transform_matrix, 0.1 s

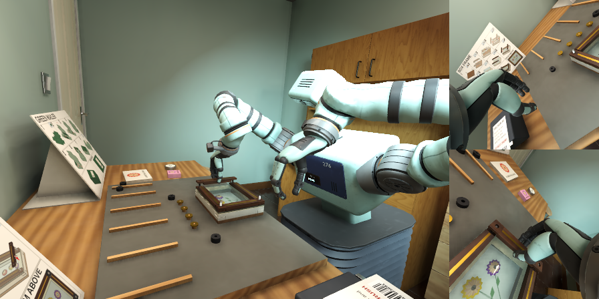R 496 -122 897, -1 2 -100, -3 -100 -2, 15, tips 12 25 105, 18 52 106, 4 53 105. L 486 199 975, 0 0 -100, -100 0 0, 26, tips 13 -20 104, 18 -59 106, 3 -59 105. Base. Camera 783 514 1131, -43 -88 -19, -90 43 5
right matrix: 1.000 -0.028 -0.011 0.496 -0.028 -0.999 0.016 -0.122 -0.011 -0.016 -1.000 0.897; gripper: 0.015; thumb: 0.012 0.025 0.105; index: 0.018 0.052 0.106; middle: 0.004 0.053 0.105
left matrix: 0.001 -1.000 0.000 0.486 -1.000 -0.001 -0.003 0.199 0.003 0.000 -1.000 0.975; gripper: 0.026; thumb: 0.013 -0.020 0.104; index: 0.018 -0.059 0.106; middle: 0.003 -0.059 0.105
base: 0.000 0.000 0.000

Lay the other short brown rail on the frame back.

right matrix: 1.000 -0.028 -0.011 0.497 -0.028 -0.999 0.016 -0.121 -0.012 -0.016 -1.000 0.894; gripper: 0.000; thumb: 0.014 0.042 0.100; index: 0.017 0.040 0.102; middle: 0.004 0.047 0.103
left matrix: 0.000 -1.000 0.000 0.486 -1.000 0.000 -0.003 0.199 0.003 0.000 -1.000 0.975; thumb: 0.013 -0.020 0.105; middle: 0.004 -0.059 0.105
